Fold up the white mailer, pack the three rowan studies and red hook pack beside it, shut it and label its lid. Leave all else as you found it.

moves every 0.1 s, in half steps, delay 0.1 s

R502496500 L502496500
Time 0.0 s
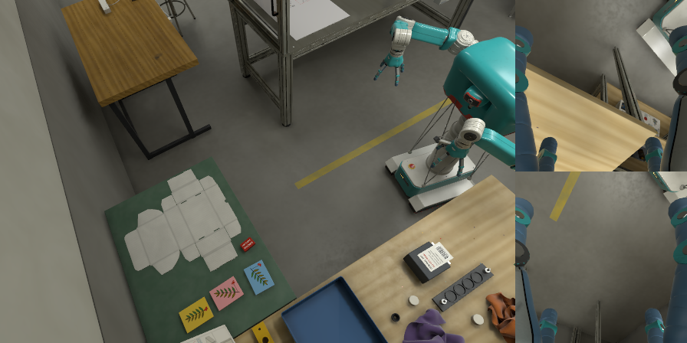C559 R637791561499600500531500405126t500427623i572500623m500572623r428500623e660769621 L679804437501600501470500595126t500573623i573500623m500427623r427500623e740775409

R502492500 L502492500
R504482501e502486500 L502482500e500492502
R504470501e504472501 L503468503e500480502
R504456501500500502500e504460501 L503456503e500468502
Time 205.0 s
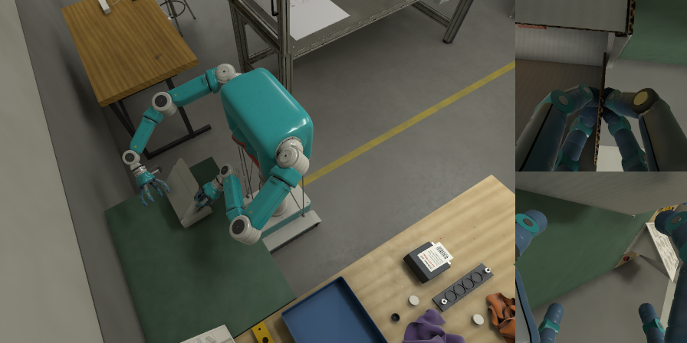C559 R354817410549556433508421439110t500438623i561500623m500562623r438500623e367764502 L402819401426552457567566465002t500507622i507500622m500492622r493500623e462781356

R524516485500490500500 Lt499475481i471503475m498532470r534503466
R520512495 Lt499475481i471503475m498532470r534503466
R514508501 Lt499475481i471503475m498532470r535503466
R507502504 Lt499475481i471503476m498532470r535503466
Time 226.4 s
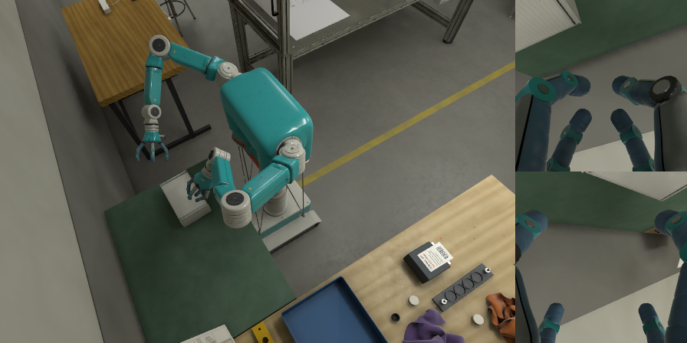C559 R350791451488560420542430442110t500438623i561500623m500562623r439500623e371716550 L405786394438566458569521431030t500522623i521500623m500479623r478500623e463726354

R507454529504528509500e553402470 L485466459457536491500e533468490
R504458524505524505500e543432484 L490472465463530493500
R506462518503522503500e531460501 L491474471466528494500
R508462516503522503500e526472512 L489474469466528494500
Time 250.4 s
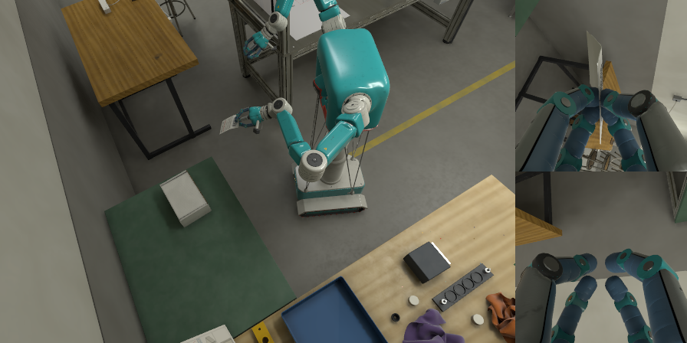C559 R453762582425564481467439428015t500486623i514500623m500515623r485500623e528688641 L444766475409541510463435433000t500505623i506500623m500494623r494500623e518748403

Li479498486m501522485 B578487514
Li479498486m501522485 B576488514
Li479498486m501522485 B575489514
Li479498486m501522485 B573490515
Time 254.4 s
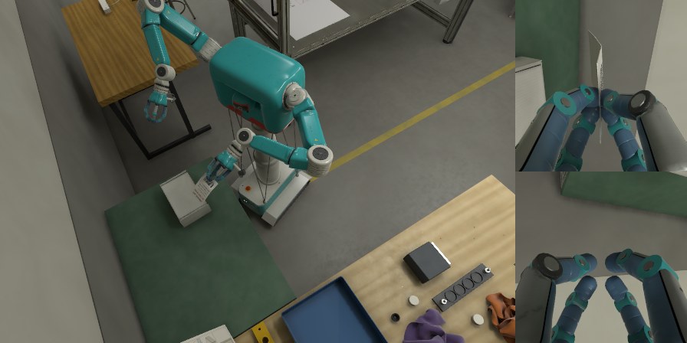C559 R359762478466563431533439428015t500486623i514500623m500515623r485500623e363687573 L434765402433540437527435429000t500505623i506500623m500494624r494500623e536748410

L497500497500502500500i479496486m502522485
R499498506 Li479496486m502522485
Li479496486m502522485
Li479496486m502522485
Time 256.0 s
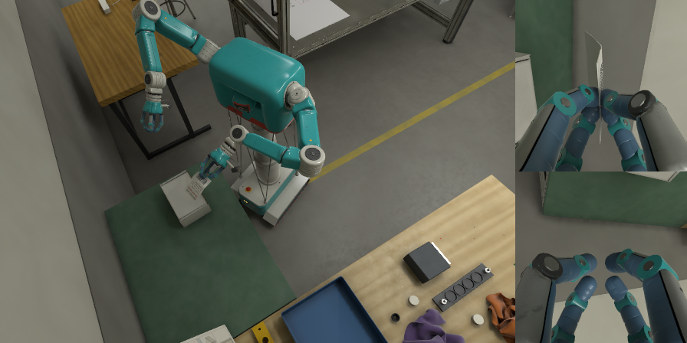C559 R357762463481576438516440421015t500486623i514500623m500515623r485500623e360691562 L418761406430539440525435429000t500505623i506500623m500494624r494500623e521748409

R506476425514502458500e456560434 L430468543497504503500t501480485i479495486m502522485
R507474413517502455500 L423468547497504503500t501480485i479495486m502522485
R508470409517502455500 L418472550497504503500t501480485i479495486m502522485
R509464412515504456500 L421472555497504503500t501480485i480495486m502522485
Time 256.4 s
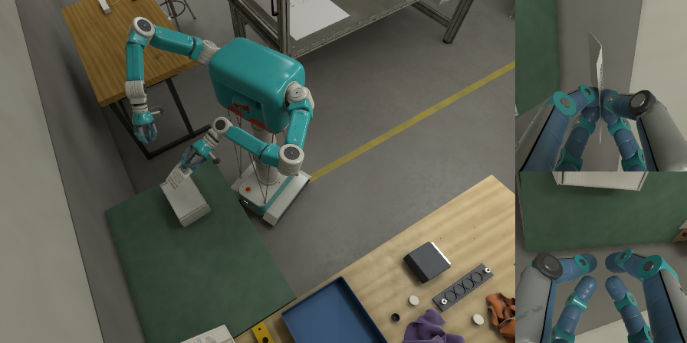C559 R359757445506586449496449414015t500486623i514500623m500515623r485500623e354703544 L401755415428536441525434429000t500505623i506500623m500494624r494500623e501747411

R510460426511504464500 L432472558497504503500t501480485i480495486m502522485
R510464443509502471500 L451476550497504503500t501480485i480495486m502522485
R508468450508502475500e527548424 L459480541497504503500t501480485i480495486m502522485e455480522
R505472454507504479500e534552422 L462482536t501480485i480495486m502522485
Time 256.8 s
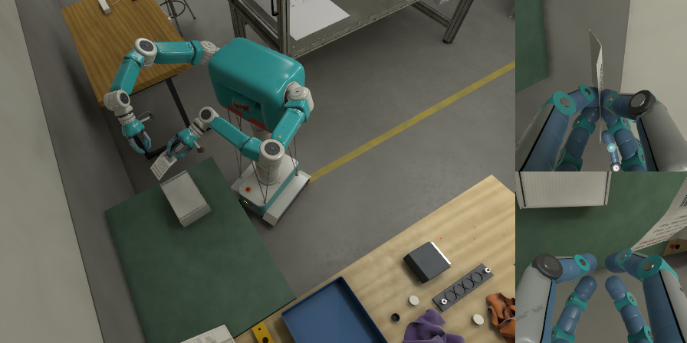C559 R361749431527586456484459410015t500486623i514500623m500515623r485500623e359713525 L388751425425533442524433430000t500505622i506500623m500494624r494500623e487744417

R501480469504504484500 L472486528500502502500t501480485i480495486m502522485
R500490490 L490492514t501480485i480495486m502522485
L501494504t501480485i480495486m502522485
Lt501480485i480495486m502522485
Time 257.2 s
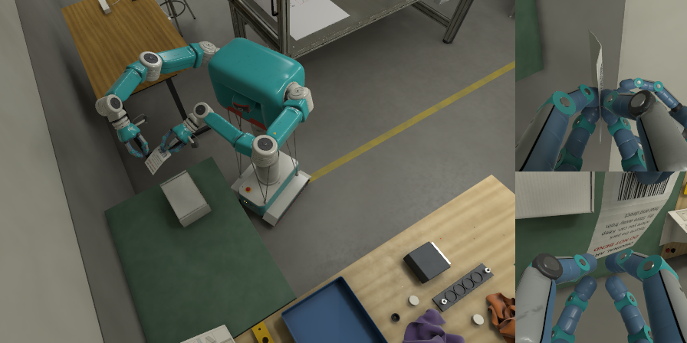C559 R362747427532585458479463410015t500486623i514500623m500515623r485500623e363718518 L384749429425532443524433430000t500505622i506500623m500494624r494500623e483742419

R500496502500500500500 Lt501480485i480495486m502522485
R500500500 L500502500t501480485i480495486m502522485e500514498
R502510500e493528496 L502510500t501480485i480495486m502522485e496534499
R501520502e488544497 L502520500t501480485i480495487m502522485e494550499
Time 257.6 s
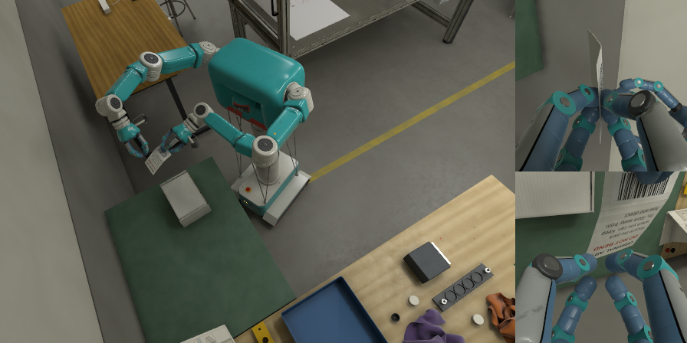C559 R362748427532585458480463410015t500486623i514500623m500515623r485500623e362721517 L384750428424532443524433430000t500505622i506500623m500494624r494500623e482746419

R498530501e488552497 L500528502t501480485i480495487m502522485e492560500
R500538502e489560495 L500538502t501480485i480495487m502522485e492570500
R502546500e486566497 L502544500t501480485i480495487m502522485e492574500
R502554500e484570498 L501552502t501480485i480495487m502522485e494578501
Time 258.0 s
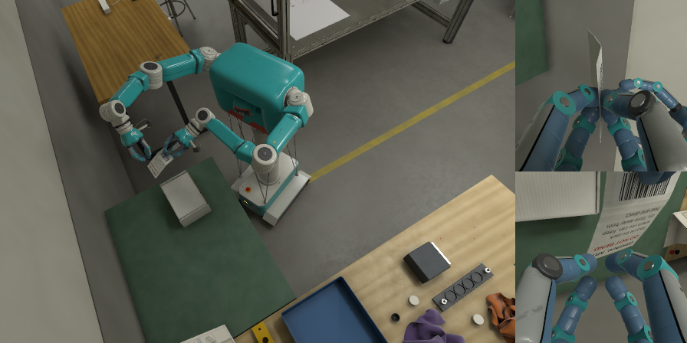C559 R361757427532585458480463410015t500486623i514500623m500515623r485500623e360734517 L384759428425533443524433430000t500505622i506500623m500494624r494500623e481761419

R501550502e486564499 L501548502t501480485i480495487m502522485e494570501
R501546502e490560498 L502546500t501480485i480495487m502522485e494566499
R501540502500500500500e493556496 L501540502500500500500t501480485i480494487m502522485e494560501
R501544502e493558496 L501542502t501480485i480494487m502522485e494562501
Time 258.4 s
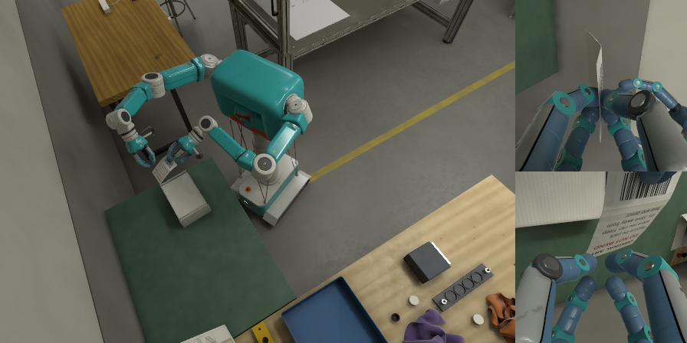C559 R361768427532585458480463410015t500486623i514500623m500515623r485500623e357747516 L384770428424533443524433430000t500505622i506500623m500494624r494500623e479775419

R501544502e493558496 L501544502t501480485i480494487m502522485e494562499
R502542500e493558494 L502542500t501480485i480494487m502522485e494558499
R502540500e493558494 L502540500t501480485i480494487m502522485e494558499
R501542502e493556494 L500540502t501480485i480494487m502522485e492558500
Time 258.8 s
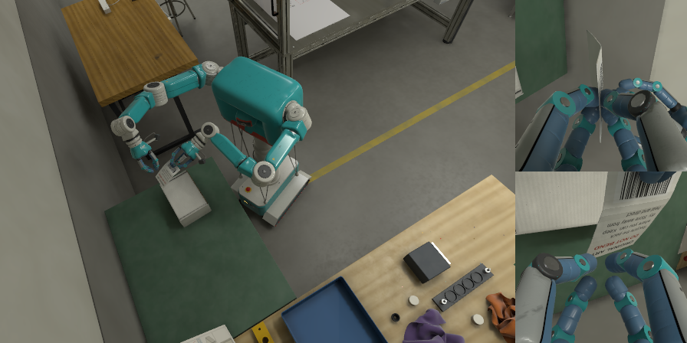C559 R361779427532585458480463410015t500486623i514500623m500515623r485500623e355760516 L384781428424533443524433429000t500505622i506500623m500494624r494500623e478788419

R500544502e491558496 L500544502t501480485i480494487m502522485e492558500
R501542502500500498500e491556496 L501542502t501480485i480494487m502522485e492558498
R504542501e491558494 L502542500t501480485i480494487m502522485e492558498
R502540500e491558494 L502540500t501480485i480494487m502522485e492558498
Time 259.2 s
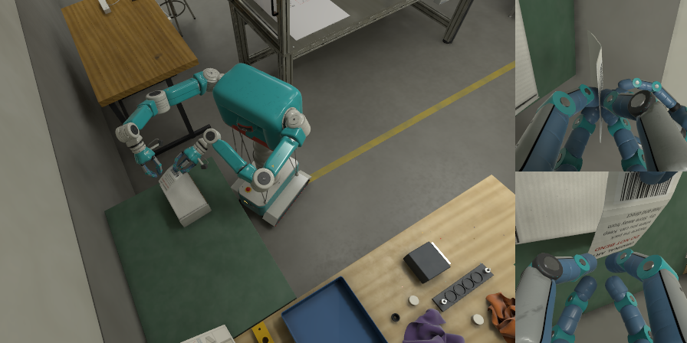C559 R361789427532585458479463409015t500486623i514500623m500515623r485500623e353773515 L384791428424533443524433429000t500505622i506500623m500494624r494500623e476801418

R502542500e491558494 L501540502t501480485i480494487m502522485e492558500
R501538502e491554496 L501538502t501480485i480494487m503522485e492554500
R501534502e493550494 L501534502t501480485i480494487m503522485e492550498
R501534502e493554494 L501534502t501480485i480494487m503522485e490552500
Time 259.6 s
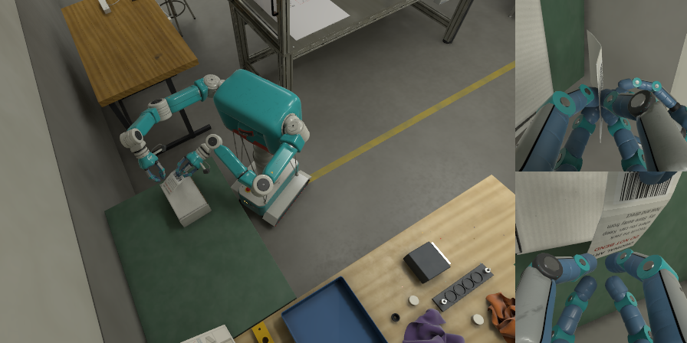C559 R361798427532585458479463409015t500486623i514500623m500515623r485500623e351784514 L384800428424533443524433430000t500505622i506500623m500494624r494500623e474813418

R501530502e494554492 L502532500t501480485i480494487m503522485e490552500
R503522503e496546491 L501522502t501480485i480494487m503522485e488546499
R503512503500500502500e500536492 L503510503t501480485i480494487m503522485e489534502
Re502520492 Lt501480485i480494487m503522485e493518502
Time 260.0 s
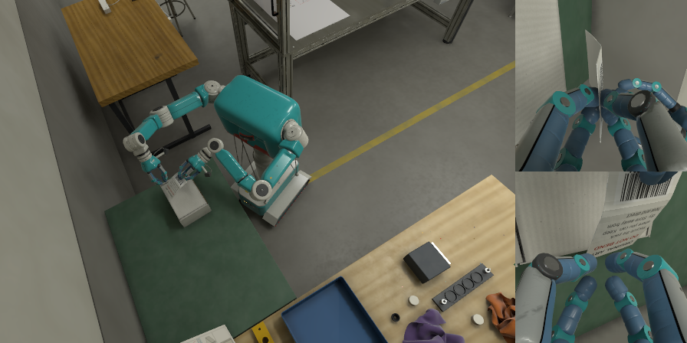C559 R361803427532585458480463409015t500486623i514500623m500515623r485500623e350794512 L384805428424533443524433430000t500505622i506500623m500494624r494500623e472823418

R501496502 Lt501480485i480494487m503522485
Lt501480485i480494487m503522485
Lt501480485i480494487m503522485
Lt501480485i480494487m503522485
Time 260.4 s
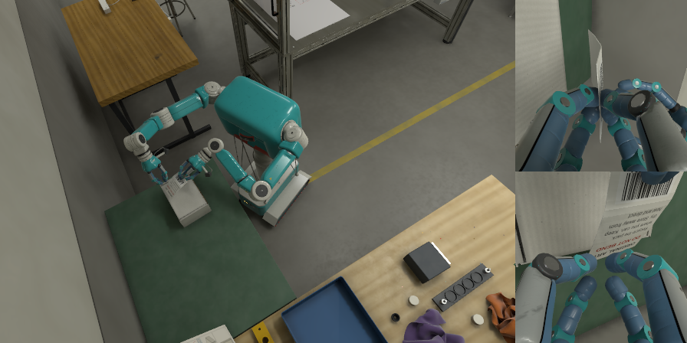C559 R361803427532585458480463410015t500486623i514500623m500515623r485500623e351795511 L384805428424533443524433430000t500505622i506500623m500494624r494500623e472823418

R502500500 L501500502t501480485i480494487m503522485
R510510494500502500500 L502514507500504502500t501480485i480494487m503522485e512502493
R519522488 L502530509500508502500t501480485i480494487m503522485e522500485
R525528483500504500500 L502538507500508500500t501480485i480494487m503522485e525498483
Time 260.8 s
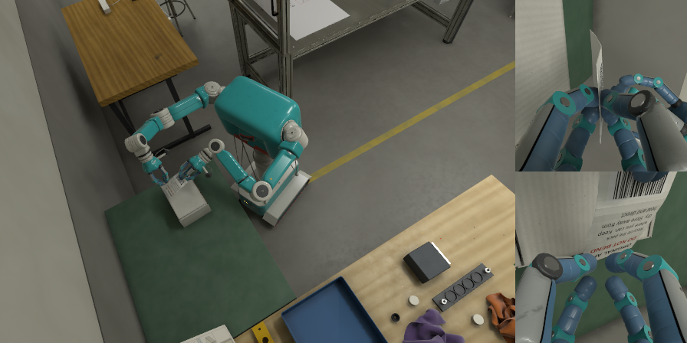C559 R363806425531585458479463410015t500486623i514500623m500515623r485500623e351797511 L384809429423532445522433429000t500505622i506500623m500494624r494500623e474823417

R523528483 L502538507t501480485i480494487m503522485e522496485
R522528485500504500500 L503534505500502500500t501480485i480494487m503522485e520492486
R522528485500504500500 L503532503500502500500t501480485i480493487m503522485e515490489
R524528485500504500500 L501530502t501480485i480493487m503522485e512498493
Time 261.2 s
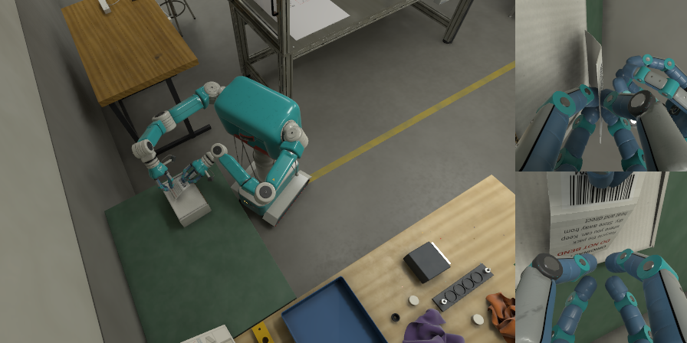C559 R368813421530585457476463410015t500486623i514500623m500515623r485500623e352800509 L385817430421532447521433429000t500505622i506500623m500494624r494500623e478821414

R522528485 L501526502t501480485i480493487m503522485e507508498
R515528491498502500500 L503516503t501480485i480493487m503522485
R508530500 Lt501480485i480493487m503522485
R505530505 Lt501480485i480493487m503522485
